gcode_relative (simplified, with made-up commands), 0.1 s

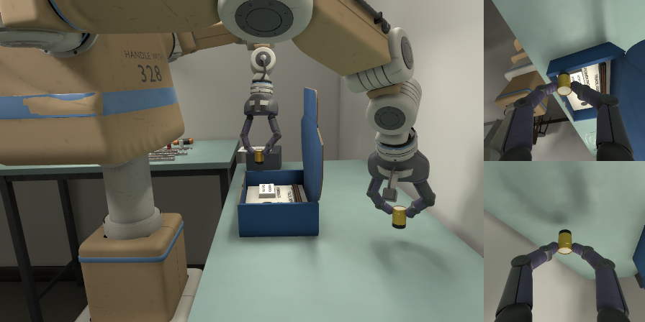R 552 -84 67, 25 43 -87, -87 50 0, 18, tips 0 -16 146, 0 18 146. L 288 193 126, -7 -24 -97, 96 -28 0, 18, tips 0 17 145, 0 -17 146. Base. Camera 313 -687 320, -8 97 -24, 100 7 -5

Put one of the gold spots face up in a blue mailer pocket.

T1 G91 G1 X0.0 Y0.0 Z0.0 A0.0 B0.0 C0.0 S2.6
T2 G91 G1 X3.5 Y-23.7 Z-3.7 A0.1 B0.1 C3.0 S3.0
